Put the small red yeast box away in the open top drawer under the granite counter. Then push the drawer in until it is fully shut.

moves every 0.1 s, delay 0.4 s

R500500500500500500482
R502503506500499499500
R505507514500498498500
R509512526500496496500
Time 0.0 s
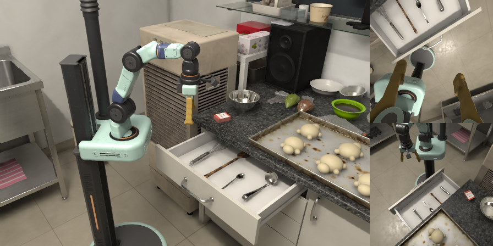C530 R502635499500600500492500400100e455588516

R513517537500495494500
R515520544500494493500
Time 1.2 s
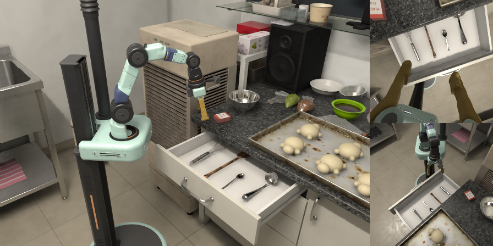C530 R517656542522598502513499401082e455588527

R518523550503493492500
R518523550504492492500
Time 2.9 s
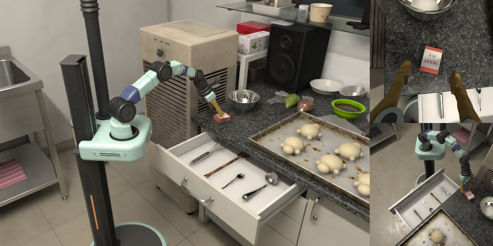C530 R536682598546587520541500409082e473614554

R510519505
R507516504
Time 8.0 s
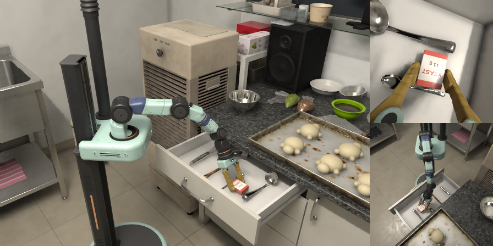C530 R552725510535587465429500429049e492641527

hold
hold
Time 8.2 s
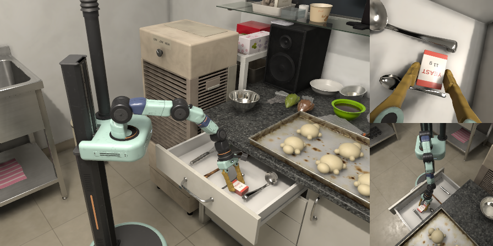C530 R552726510535587465429500429049e492643527

hold
R500496500500497501500
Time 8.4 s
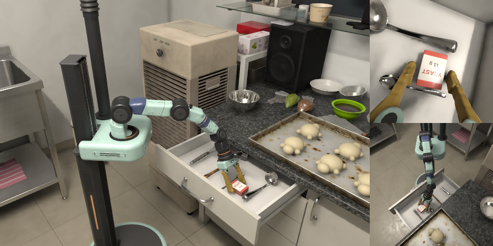C530 R552726510535587465429500429066e492643527

R500490499500493501500
R500483499499488502500
R499479499499485502500
R499475500499483502500
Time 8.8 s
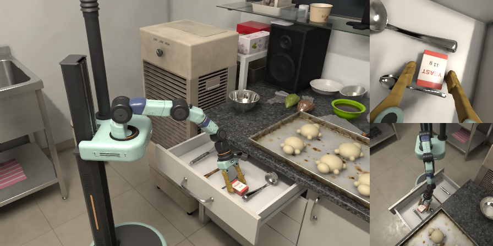C530 R552726510535587465429500429066e492643527

R498474499499482501500
R496473498499482500500
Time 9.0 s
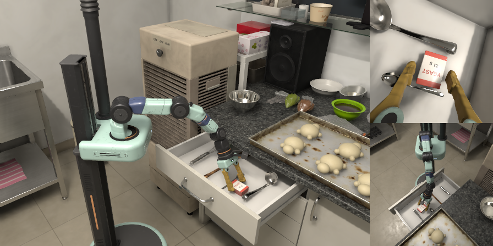C530 R552723510536587467434499425066e492640527

R494473497499481500500
R490474496498482500500
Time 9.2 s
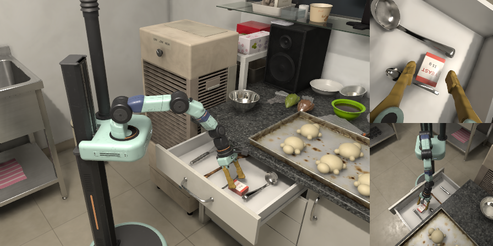C530 R552719510539587471443497418066e492634526

R486476494498482500460
R479479492499482500460
